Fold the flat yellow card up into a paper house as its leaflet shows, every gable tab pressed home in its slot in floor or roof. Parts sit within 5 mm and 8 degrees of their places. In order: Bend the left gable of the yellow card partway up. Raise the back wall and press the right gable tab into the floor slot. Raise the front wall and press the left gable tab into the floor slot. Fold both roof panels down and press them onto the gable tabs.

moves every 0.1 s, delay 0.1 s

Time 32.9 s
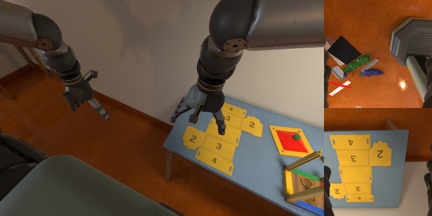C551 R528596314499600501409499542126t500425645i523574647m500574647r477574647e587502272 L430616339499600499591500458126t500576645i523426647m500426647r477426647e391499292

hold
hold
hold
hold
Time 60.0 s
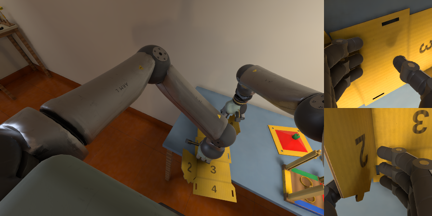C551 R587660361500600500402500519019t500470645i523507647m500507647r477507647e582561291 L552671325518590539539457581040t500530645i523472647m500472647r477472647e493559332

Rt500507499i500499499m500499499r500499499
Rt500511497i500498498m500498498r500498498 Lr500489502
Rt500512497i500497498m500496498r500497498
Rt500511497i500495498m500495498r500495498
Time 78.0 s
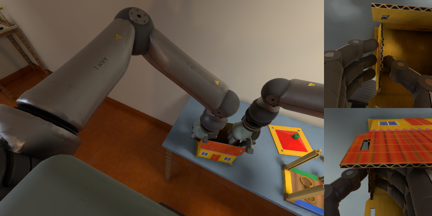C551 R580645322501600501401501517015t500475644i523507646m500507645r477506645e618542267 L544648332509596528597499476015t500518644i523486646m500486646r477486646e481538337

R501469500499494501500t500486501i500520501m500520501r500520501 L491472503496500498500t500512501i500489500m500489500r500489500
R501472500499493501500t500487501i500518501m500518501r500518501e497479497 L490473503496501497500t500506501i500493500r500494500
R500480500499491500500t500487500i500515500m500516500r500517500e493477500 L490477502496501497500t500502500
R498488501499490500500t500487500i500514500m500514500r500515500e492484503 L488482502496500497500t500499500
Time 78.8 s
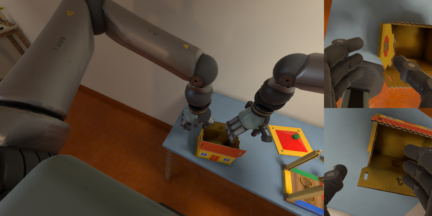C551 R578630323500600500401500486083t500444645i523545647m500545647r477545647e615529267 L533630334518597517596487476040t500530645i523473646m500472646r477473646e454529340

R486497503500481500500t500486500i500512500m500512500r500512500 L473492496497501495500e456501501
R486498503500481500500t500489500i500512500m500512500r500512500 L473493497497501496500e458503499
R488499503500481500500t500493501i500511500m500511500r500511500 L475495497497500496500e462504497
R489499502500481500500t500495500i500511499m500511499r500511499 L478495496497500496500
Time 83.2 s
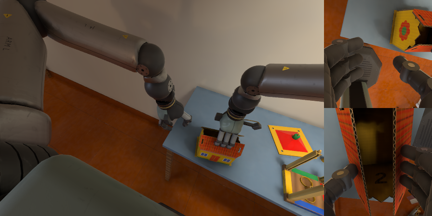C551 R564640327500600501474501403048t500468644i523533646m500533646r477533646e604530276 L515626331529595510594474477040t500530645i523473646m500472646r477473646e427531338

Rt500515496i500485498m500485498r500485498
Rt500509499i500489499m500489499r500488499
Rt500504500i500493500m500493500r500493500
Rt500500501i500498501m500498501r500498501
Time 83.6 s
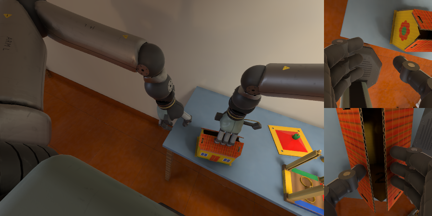C551 R564639327500600500474500403031t500475643i523523645m500523645r477523645e604530276 L515626331529595510594474477040t500530645i523473646m500472646r477473646e427531338

Rt500499501i500500501m500500501r500499500
R501504500497500501500
R501508500494500502500
R501513500492500502500t500502500i500497500m500497500r500497500
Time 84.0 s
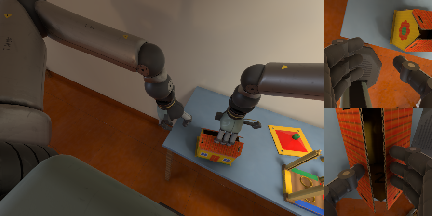C551 R564640328498600496474496404033t500473644i523524646m500524646r477524646e603531278 L515626331529595510594474477040t500530645i523473646m500472646r477473646e427531338

R501518500489500503500
R500519499489500503500
R500518499491500502500
R500517497494500501500
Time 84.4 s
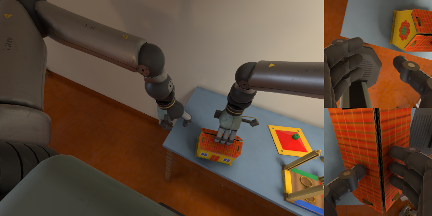C551 R564643329495598483474482405030t500476642i523523646m500523646r477523646e598535283 L515626331529595510594474477040t500530645i523473646m500472646r477473646e427531339

hold
R500516495501500500500
R500516494505500499500
R500516494510500497500
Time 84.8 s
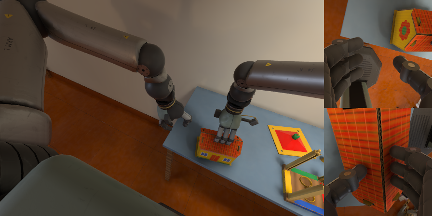C551 R565643329495599485474484405031t500476642i523524646m500524646r477524646e599535282 L515626331529595510594474477040t500530645i523473646m500472646r477473646e427531339

R500516494515500496500
R500515495518500495500
R500515497519500495500
R501516499517500496500
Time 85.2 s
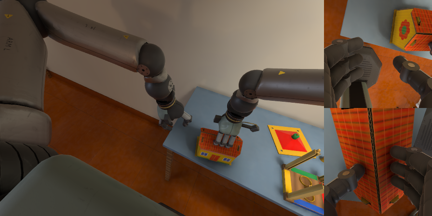C551 R564643328502600508474508404032t500473644i523524645m500524645r477523645e607533278 L515626332529595510594474477040t500530645i523473646m500472646r477473646e427531340

R501517501513500496500
R502517503509500497500
hold
hold
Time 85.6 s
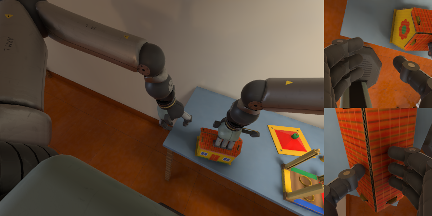C551 R564643327505598518475519405031t500473644i523521645m500521645r477521645e609532276 L515626332529595510594474477040t500530645i523473646m500472646r477473646e428531340

L501500501
hold
R502512502t500498501i500505502m500505502r500505502
R501507501t500485502i500519503m500519503r500519503
R501499500501500500500t500474501i500528502m500527502r500527502e499496499
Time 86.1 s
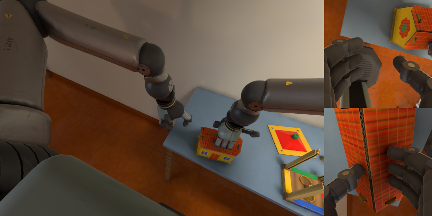C551 R564643327505598519475519405033t500472644i523522645m500522645r477522645e609532276 L515626332529595510594474477040t500530645i523473646m500472646r477473646e427531340

R500489498500500500500t500474500i500525502m500525502r500525502
R498476496499500501500t500482499i500519499m500519499r500519499
R499471495497500501500t500491499i500510499
R501470497494501502500r500505499
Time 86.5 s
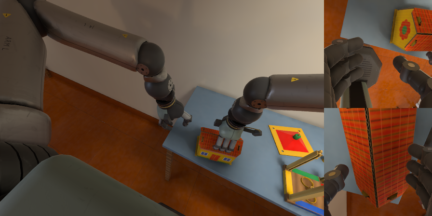C551 R563636325504599517475517405086t500447645i523551647m500551647r477551647e608526272 L515625331529595510594474477040t500530645i523473646m500472646r477473646e426530338

R502470500493501502500
R502471500492501502500
R501472500492501502500
R501477499494501502500
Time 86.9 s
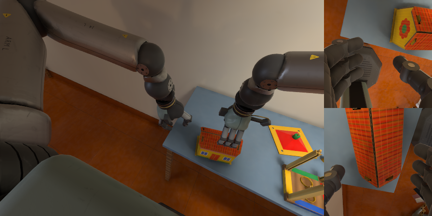C551 R564624325501600506473506404092t500445645i523554647m500554647r477554647e607520270 L515626331529595510594474477040t500530645i523473646m500472646r477473646e426531338

R501484498496501501500e494491500
R501491499497500501500
R500497499
R500500499500500500500
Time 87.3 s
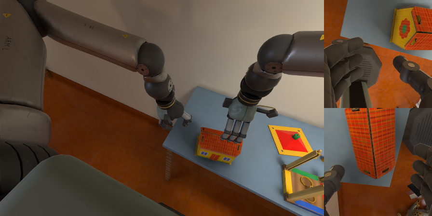C551 R564618325499600500473500404092t500445645i523554647m500554647r477554647e606517270 L515626331529595510594474477040t500530645i523473646m500472646r477473646e427531338

hold
hold
hold
hold
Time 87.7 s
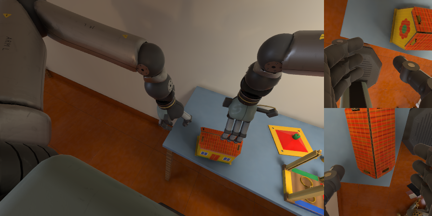C551 R564618325500600500472500404092t500445645i523554647m500554647r477554647e606517270 L515626331529595510594474477040t500530645i523473646m500472646r477473646e426531338

hold
hold
hold
hold
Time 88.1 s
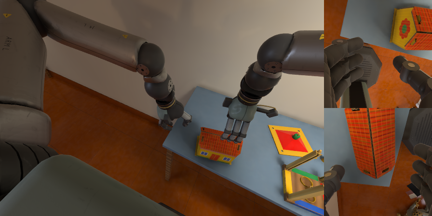C551 R564618325500600500472500404092t500445645i523554647m500554647r477554647e606517270 L515626331529595510594474477040t500530645i523473646m500472646r477473646e427531338

hold
hold
hold
hold
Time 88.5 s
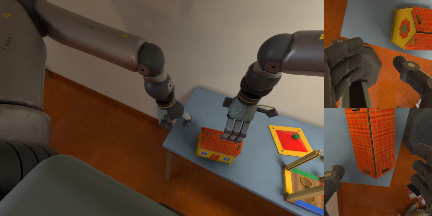C551 R564618325500600500472500404092t500445645i523554647m500554647r477554647e606517270 L515626331529595510594474477040t500530645i523473646m500472646r477473646e427531338

done
